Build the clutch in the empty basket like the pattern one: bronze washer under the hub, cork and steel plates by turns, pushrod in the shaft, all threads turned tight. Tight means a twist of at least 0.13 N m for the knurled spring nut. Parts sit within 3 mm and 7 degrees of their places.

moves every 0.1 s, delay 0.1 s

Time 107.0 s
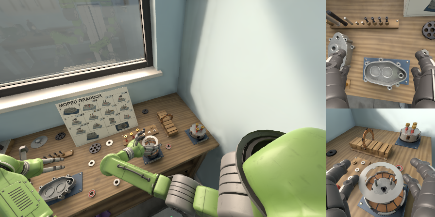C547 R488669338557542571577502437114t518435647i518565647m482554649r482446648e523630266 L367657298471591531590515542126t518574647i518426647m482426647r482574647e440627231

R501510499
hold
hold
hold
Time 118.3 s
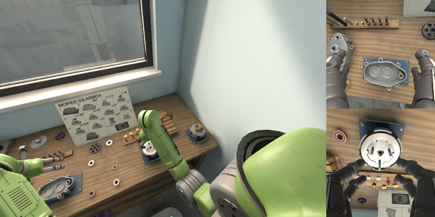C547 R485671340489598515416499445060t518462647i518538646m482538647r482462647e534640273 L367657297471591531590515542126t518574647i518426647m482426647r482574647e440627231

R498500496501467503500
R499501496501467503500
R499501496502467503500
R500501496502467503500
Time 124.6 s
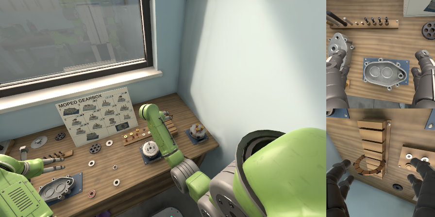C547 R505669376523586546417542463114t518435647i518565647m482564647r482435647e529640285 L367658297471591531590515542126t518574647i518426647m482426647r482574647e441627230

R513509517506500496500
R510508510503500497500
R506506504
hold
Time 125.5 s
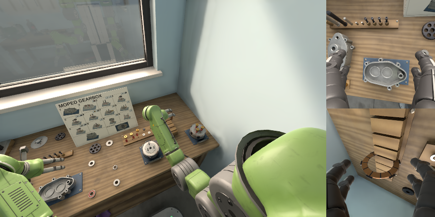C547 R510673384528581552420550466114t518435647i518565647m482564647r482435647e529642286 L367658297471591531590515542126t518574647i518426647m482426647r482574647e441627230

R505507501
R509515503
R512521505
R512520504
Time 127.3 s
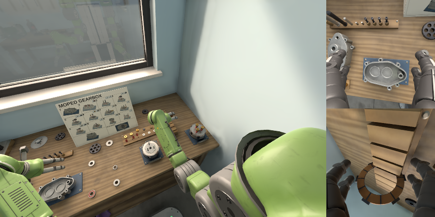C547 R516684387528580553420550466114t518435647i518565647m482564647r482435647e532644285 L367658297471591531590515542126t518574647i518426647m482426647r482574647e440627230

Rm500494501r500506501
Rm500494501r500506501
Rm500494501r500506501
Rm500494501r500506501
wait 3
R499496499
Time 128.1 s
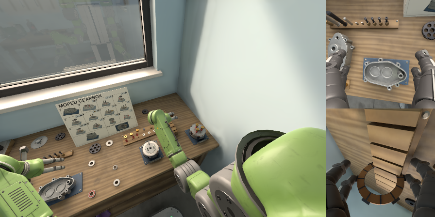C547 R516684387528580553420550466114t518435646i518565647m482558648r482441648e532644285 L367658297471591531590515542126t518574647i518426647m482426647r482574647e440627230

R497493498
R495488497
R493484495
R491481495
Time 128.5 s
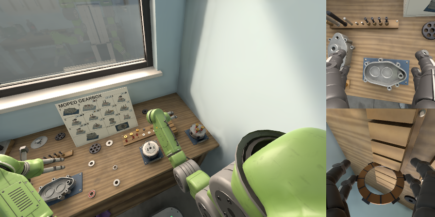C547 R514680386528580553420550466114t518435646i518565647m482558648r482441648e531644285 L367658297471591531590515542126t518574647i518426647m482426647r482574647e440627230

R491480495500499500500
R491481493498498500500
R491483490495495499500
R491486484487486495500
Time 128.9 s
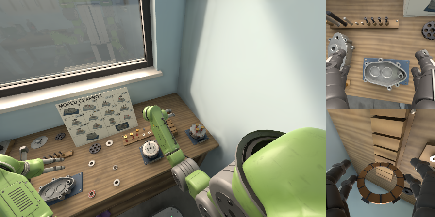C547 R510673384527581552421550463114t518435646i518565647m482558648r482441648e530642286 L367658297471591531590515542126t518574647i518426647m482426647r482574647e441627230

R491489477479477492500
R491491472474470487500
R490493469473467482500
R487494467475465477500
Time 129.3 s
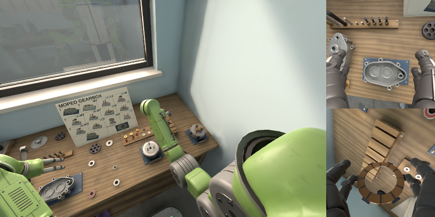C547 R505669374524591535448542426114t518435646i518565647m482558648r482441648e528637288 L367658297471591531590515542126t518574647i518426647m482426647r482574647e440627230

R485495466478465473500
R483496465483464469500
R482498464488464467500
R481500462494465466500
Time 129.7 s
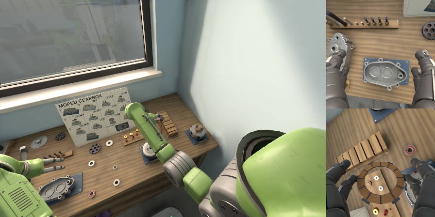C547 R499667359546585527508526404114t518435646i518565647m482558648r482441648e522628286 L367658297471591531590515542126t518574647i518426647m482426647r482574647e441627230

R481502461499465465500
R482505459505466466500
R483508460509467469500
R487513468510473477500e512508473 Le499501501
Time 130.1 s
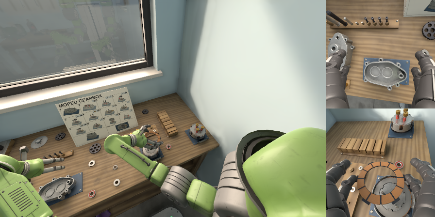C547 R491667344562556556563508423114t518435646i518565647m482558648r482441648e520629273 L368658297471591531590515542126t518574647i518426647m482426647r482574647e441627230

R492518478508481484500
R497518489505491492500
R500515496
R501507499
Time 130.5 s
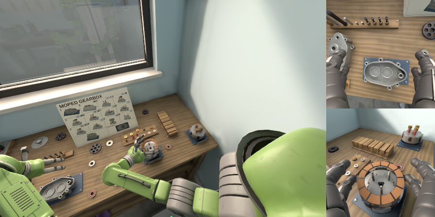C547 R487675337556537574580500440114t518435646i518565647m482558648r482441648e523633265 L367659298471591531590515542126t518574647i518426647m482426647r482574647e440628231

hold
hold
hold
hold
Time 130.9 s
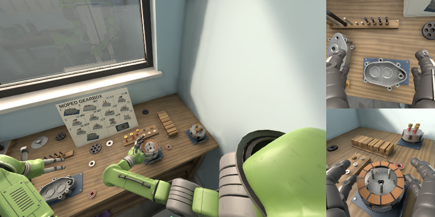C547 R487676336556537574580500440114t518435646i518565647m482558648r482441648e523634265 L367659297471591531590515542126t518574647i518426647m482426647r482574647e441628231

R501501500499499501500
R501502500
R502503500498500501500
R503505499498500501500
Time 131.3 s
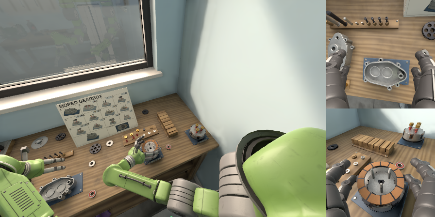C547 R487677336555539574580500440114t518435646i518565647m482558648r482441648e524634265 L367659297471591531590515542126t518574647i518426647m482426647r482574647e440628231

R502507499
R502508499
R501507500500500501500
R501505500
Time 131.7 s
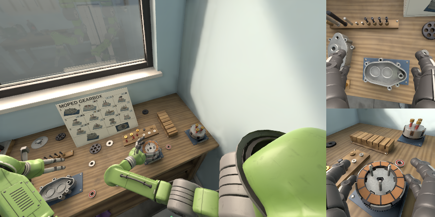C547 R488680336555540573580500440114t518435646i518565647m482558648r482441648e524635265 L367659297471591531590515542126t518574647i518426647m482426647r482574647e440628231

R501503499
hold
hold
hold
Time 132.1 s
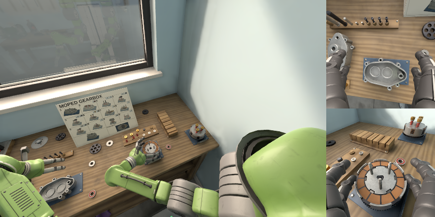C547 R488681336555540573580500440114t518435646i518565647m482558648r482441648e524635265 L367659297471591531590515542126t518574647i518426647m482426647r482574647e440628231

hold
Rm500496501r500504501
R501499500m500499500r500501500
R501498500m500501500r500499500
R501496499t500498500i500501500m500501500r500499500
R501487499i500499500
R501477499t500499500
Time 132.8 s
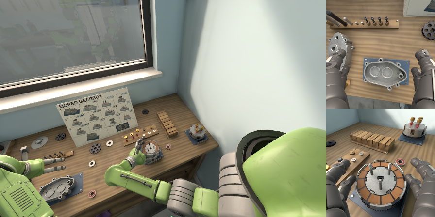C547 R488680336555540573580500440116t518434646i518566647m482560648r482439648e524635265 L367659297471591531590515542126t518574647i518426647m482426647r482574647e441628231

R501468500i500499500m500503500r500498500
R502466500t500501500m500504499r500497499
R502473500t500501500m500504499r500497499
R501485499t500501500
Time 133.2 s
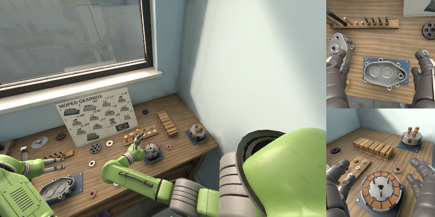C547 R488667337554541574580500441115t518434646i518565647m482562648r482437648e526632264 L367659297471591531590515542126t518574647i518426647m482426647r482574647e440628231

R501493499m500502499r500498499
hold
R501499500
hold
Rt500498500i500503500m500503500r500497500
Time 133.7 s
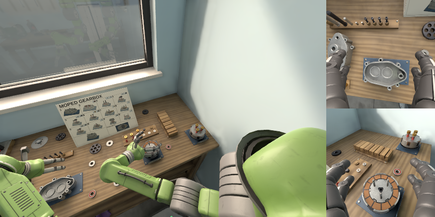C547 R488665336555541573580500440114t518435646i518565647m482565647r482435647e526630264 L367659297471591531590515542126t518574647i518426647m482426647r482574647e440628231

Rt500492500i500509500m500509500r500491500
Ri500509500
Rt500495500
Ri500501500
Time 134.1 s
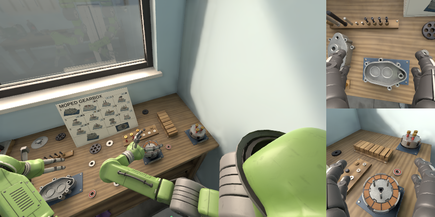C547 R488665336555540573580500440126t518426646i518574647m482574646r482426646e526630264 L367659297471591531590515542126t518574647i518426647m482426647r482574647e440628231

hold
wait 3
R500497500499501501500t500504500i500497500m500497500r500503500
R499495502498503501500t500509500i500492500m500491500r500509500
R497496505496507503500t500513500i500489500m500488500r500512500
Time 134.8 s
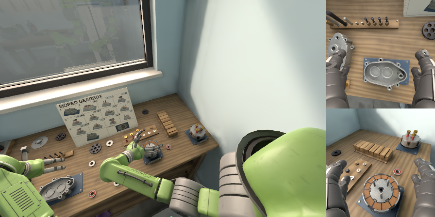C547 R487664337555542572580500440126t518429646i518572647m482572647r482428647e525630264 L367659297471591531590515542126t518574647i518426647m482426647r482574647e440628231

R496499508494511506500t500511500i500489500m500489500r500511500
R494502511493514507500t500507500i500490500m500489500r500511500
R493504512492516508500t500505500i500490500m500489500r500511500
R493504512492517509500t500504500i500490500m500489500r500511500
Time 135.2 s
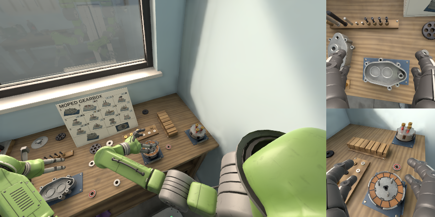C547 R485665340563551558568500427100t518442647i518558647m482557647r482443647e517627270 L367659297471591531590515542126t518574647i518426647m482426647r482574647e440628231

R494504513493516510500t500505500i500489500m500489500r500511500
R494505513493516511500t500507500i500489500m500489500r500511500
R495505513494516511500t500508500i500489500m500489500r500512500
R495504513495516511500t500509500i500489500m500488500r500512500
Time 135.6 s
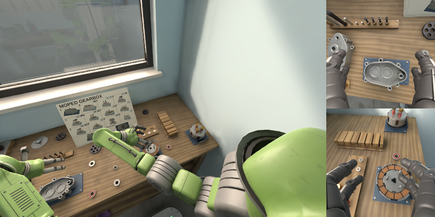C547 R482667345566566536548500412079t518449647i518545647m482543647r482457647e507621280 L368659297471591531590515542126t518574647i518426647m482426647r482574647e441628230

R495504513495516511500t500509500i500488500m500488500r500512500
R495504514496516511500t500509500i500488500m500488500r500512500e490489525
R496505514497516512500t500509500i500487500m500488500r500512500e493489524
R496505514498516512500t500512500i500493500m500494500r500506500
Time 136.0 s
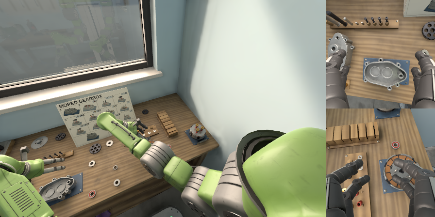C547 R480669351562577516526500403054t518461647i518531647m482529647r482471647e502616291 L368659297471591531590515542126t518574647i518426647m482426647r482574647e441628230

R496504513498516512500t500512500i500494500m500494500r500506500
R496504513499516512500t500512500i500496500r500503500e501495520
R497505514500516512500t500502499i500493498m500493498r500506498
R497505514501516513500t500504499i500488497m500489497r500510497
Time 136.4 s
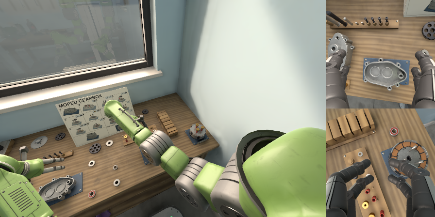C547 R477672356550587501502500400032t518475647i518523647m482522647r482478647e501613300 L368658297471591531590515542126t518574647i518426647m482426647r482574647e441628230

R498505513501516513500t500501500i500499500m500499500r500501500
R498505513502516512500t500505499i500497499m500498499r500503499
R498504513502516512500t500502500i500505501m500506501r500495501
R498504513503516512500t500501501i500504501r500496501
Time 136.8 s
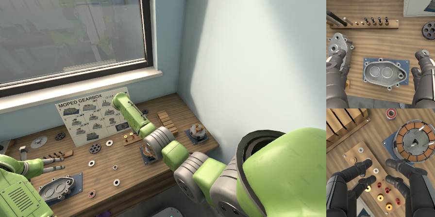C547 R475674362533594493478500402023t518478646i518517645m482517645r482483645e504615306 L368658297471591531590515542126t518574647i518426647m482426647r482574647e441628230

R499505513504516511500t500500501
R499505512505516511500m500502501
R499505512505516511500
R499506512506517511500
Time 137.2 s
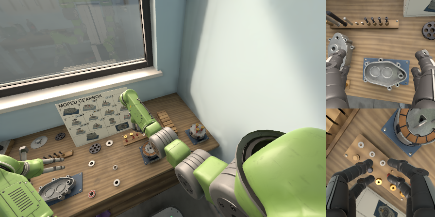C547 R473677367516598493456501410027t518478647i518521647m482522646r482479646e508619309 L368658297471591531590515542126t518574647i518426647m482426647r482574647e441628230

R499505512506516510500
R499505511507516510500
R499505510508516509500
R500506510508517509500
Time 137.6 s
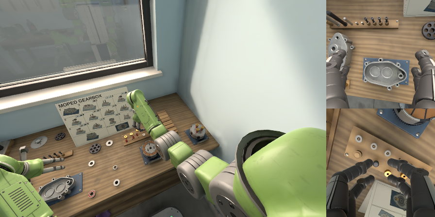C547 R472679373500600500435501424027t518478647i518521647m482522647r482479646e512625308 L368658297471591531590515542126t518574647i518426647m482426647r482574647e441628230

R499506510508516509500
R499507509508515508500
R499508508508513506500
R500507505506509504500
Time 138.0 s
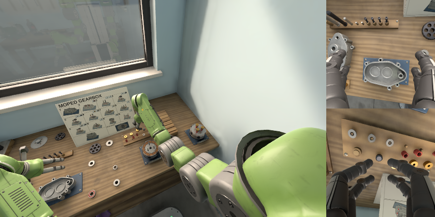C547 R471682378491599513420500440027t518478647i518521647m482522647r482479646e516631305 L368658297471591531590515542126t518574647i518426647m482426647r482574647e440628230

R500506502503505502500
hold
R501501500
hold
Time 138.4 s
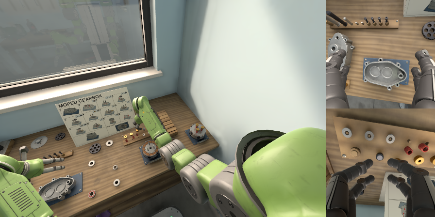C547 R470685379489598517416500446027t518478647i518521647m482522647r482479646e517634303 L368658297471591531590515542126t518574647i518426647m482426647r482574647e440628230

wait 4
R502499499
hold
R501499499
hold
hold
R501503499
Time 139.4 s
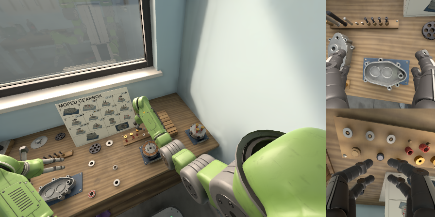C547 R471685379489598517416500446027t518478647i518521647m482522647r482479646e518634303 L368658297471591531590515542126t518574647i518426647m482426647r482574647e440628230

R501508499
R501512499
R501514499
R500511499
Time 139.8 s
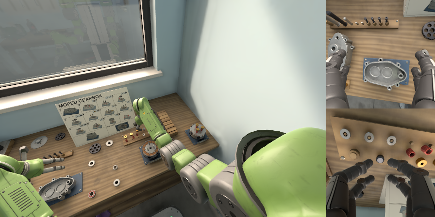C547 R471688379489598517416500446027t518478647i518521647m482522647r482479646e518634303 L368658297471591531590515542126t518574647i518426647m482426647r482574647e440628230

R501505499
R501501499
hold
hold
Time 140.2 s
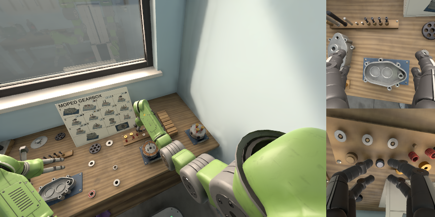C547 R471691379489598517416500446027t518478647i518521647m482522647r482479646e518635303 L368658297471591531590515542126t518574647i518426647m482426647r482574647e440628230

Rt500505500i500495500m500495500r500504500
hold
Rt500505500i500495500m500495500r500504500
Rt500505500i500495500m500495500r500504500
Rt500504500i500495500m500495500r500504500
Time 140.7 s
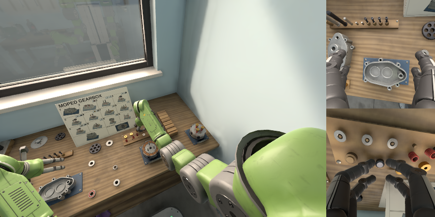C547 R471691379489598517416500446018t518483647i518517647m482517647r482483646e518635303 L368658297471591531590515542126t518574647i518426647m482426647r482574647e440628230

Rt500501499i500498499m500498499r500501499
Rt500504498i500493497m500495497r500505498
Rt500508496i500489495m500491495r500509496
R501497500t500509496i500488495m500490496r500510496
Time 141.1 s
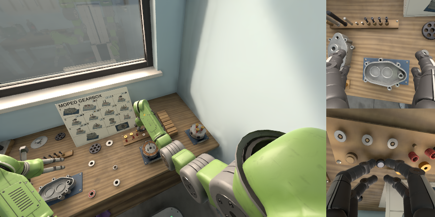C547 R471691379489598517416500446013t518485646i518515646m482511645r482487645e518635303 L368658297471591531590515542126t518574647i518426647m482426647r482574647e440628230

R501492500r500508497
R502483496501499501500t500506498i500492497m500500501r500500501
R504474489500495500500t500503499i500496499m500504502r500496502
R507465480500488500500i500495498m500503501r500497501
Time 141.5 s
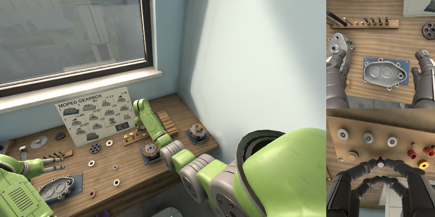C547 R471688379489598518416500445012t518486646i518514646m482506643r482493643e518635302 L368658297471591531590515542126t518574647i518426647m482426647r482574647e441628230

R510458470500482500500t500505498i500493498m500501500r500500499
R513459460500476500500t500506498i500491497m500498499r500503499
R515465453499472500500t500507498i500490497m500496499r500504499
R518476446499468499500t500508497i500489496m500495498r500504498
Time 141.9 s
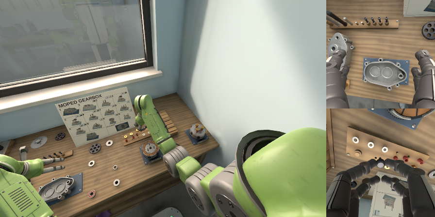C547 R474672367485598515432501427013t518486646i518514646m482508644r482491644e522637296 L368658297471591531590515542126t518574647i518426647m482426647r482574647e440628230

R519488442499465499500t500509496i500488495m500495498r500504498
R518498445499467500500
R515505456499473500500t500508497
R510509471499482499500
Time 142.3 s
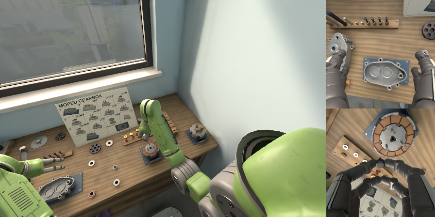C547 R481666344479598507472501404012t518486646i518514646m482506643r482493643e530640282 L367658297471591531590515542126t518574647i518426647m482426647r482574647e440628231

R505511486499491499500
R502509496t500506498i500492497m500501500r500500501
R501505499t500503499i500496499m500504502r500496502
R501501499499500500500
